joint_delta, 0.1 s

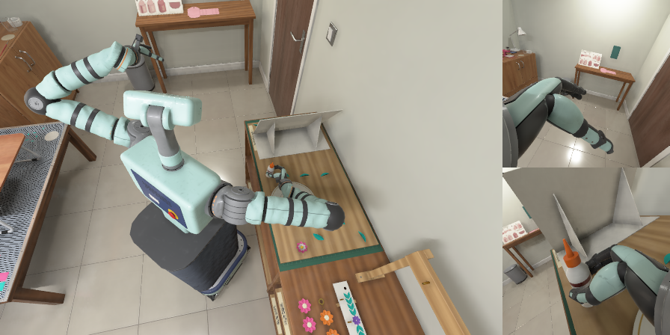R joints 61 74 -103 114 -77 -30 -122, 416 -157 74, -1 91 -42, 100 -1 -5, 28, tips 13 16 104, 17 56 105, 4 58 105. L joints 76 143 -27 137 -111 86 -72, 329 387 540, 80 -17 -57, -21 -98 0, 81, tips 13 10 103, 18 -89 104, 3 -89 105. Torso joints 267. Base. Camera -171 -441 1065, 45 31 -83, 59 -81 1

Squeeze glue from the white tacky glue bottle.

R507499497498513504458485t501512498i500492498m500496499 L501501500500501500500500 B500500500
